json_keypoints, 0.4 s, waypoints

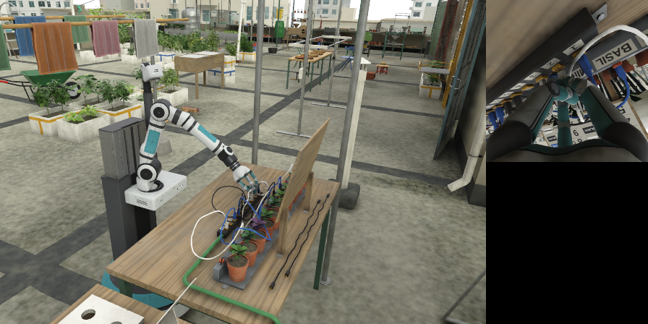R 627 153 71, 74 -6 -67, 67 1 74, 11, tips 0 16 126, 4 0 147, 5 8 145, -14 5 147, -10 -5 148. Base. Camera 1269 -1428 983, -38 83 -40, 91 42 3
{"arm": {"points": [538.4, 160.5, 151.2, 616.9, 152.6, 59.5, 637.7, 152.8, 82.6], "thumb": [0.0, 16.2, 126.2], "index": [4.2, 0.1, 147.2], "middle": [4.7, 8.2, 145.2], "ring": [-14.2, 4.8, 146.9], "little": [-10.5, -5.0, 147.9]}, "base": [0.0, 0.0, 0.000]}

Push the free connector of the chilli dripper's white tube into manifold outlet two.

{"arm": {"points": [540.2, 160.7, 148.0, 605.3, 152.1, 41.6, 652.6, 152.8, 93.9], "thumb": [0.0, 18.6, 125.1], "index": [-50.0, 16.6, 84.9], "middle": [-23.1, -32.7, 90.1], "ring": [23.9, -32.5, 87.3], "little": [49.6, 18.2, 82.9]}, "base": [0.4, -0.1, -0.001]}
